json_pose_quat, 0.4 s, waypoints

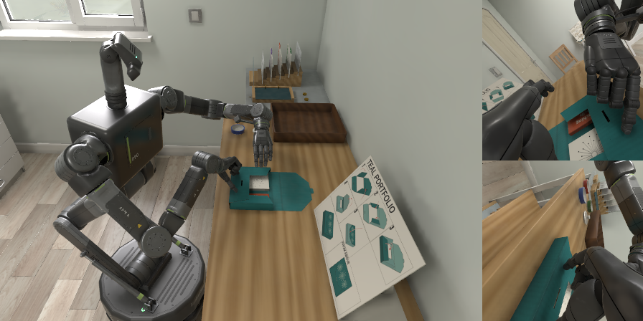R 383 171 47, 56 20 -81, -34 94 0, 64, tips 17 -9 122, 16 97 126, 6 44 75, -10 40 66, -21 39 60. L 444 240 96, 15 -41 -90, -32 84 -44, 96, tips 15 36 106, 21 -130 107, 4 -130 108, -12 -131 104, -30 -124 85. Base. Camera 771 -752 907, -30 74 -61, 93 38 1
{"right": {"position": [0.383, 0.171, 0.047], "rotation": [0.306, -0.164, 0.936, 0.055], "gripper": 0.064, "thumb": [0.017, -0.009, 0.122], "index": [0.016, 0.097, 0.126], "middle": [0.006, 0.044, 0.075], "ring": [-0.010, 0.040, 0.066], "little": [-0.021, 0.039, 0.060]}, "left": {"position": [0.444, 0.240, 0.096], "rotation": [0.039, -0.174, 0.958, -0.223], "gripper": 0.096, "thumb": [0.015, 0.036, 0.106], "index": [0.021, -0.130, 0.107], "middle": [0.004, -0.130, 0.108], "ring": [-0.012, -0.131, 0.104], "little": [-0.030, -0.124, 0.085]}, "base": [0.000, 0.000, 0.000]}

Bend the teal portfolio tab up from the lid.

{"right": {"position": [0.383, 0.171, 0.045], "rotation": [0.305, -0.162, 0.937, 0.056], "gripper": 0.063, "thumb": [0.018, -0.008, 0.123], "index": [0.016, 0.098, 0.126], "middle": [0.006, 0.044, 0.074]}, "left": {"position": [0.444, 0.240, 0.095], "gripper": 0.075, "thumb": [0.016, 0.013, 0.123], "index": [0.015, -0.106, 0.124], "middle": [0.006, -0.044, 0.074], "ring": [-0.010, -0.040, 0.073], "little": [-0.021, -0.038, 0.071]}, "base": [0.000, 0.000, 0.001]}
